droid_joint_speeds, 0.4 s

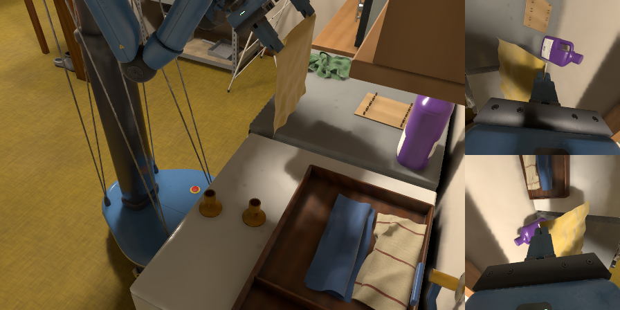R joints -24 9 138 -17 -104 -77, 512 -93 1195, 71 0 -71, -71 0 -71, 2. L joints -16 8 140 -12 -104 -81, 512 137 1195, 71 0 -71, 71 0 71, 2. Torso joints 795. Base. Camera 797 -883 1610, -33 66 -67, 89 45 0

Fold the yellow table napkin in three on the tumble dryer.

[0.00, 0.00, 0.00, 0.00, 0.00, 0.00, 0.97, 0.00, 0.00, 0.00, 0.00, 0.00, 0.00, 0.97, 0.000, -0.004, 0.214, 0.003]
